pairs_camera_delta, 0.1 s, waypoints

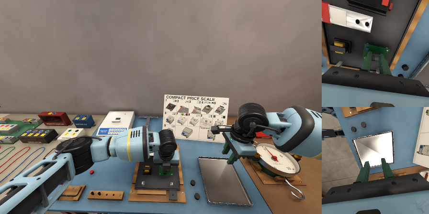R 276 205 447, -1 83 55, 2 -55 83, 33. L 25 309 540, 1 84 54, 100 0 -2, 21. Base. Camera 601, 0 -84 -55

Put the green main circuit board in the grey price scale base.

R: position x=+0 y=+0 z=+0 rotation rx=-0.2 ry=+0.0 rz=+0.5 grip=-1 | L: position x=+0 y=+2 z=+1 rotation rx=+0.0 ry=+0.4 rz=+0.3 grip=+9 | base forward=+0 left=+0 turn_left=+0.0
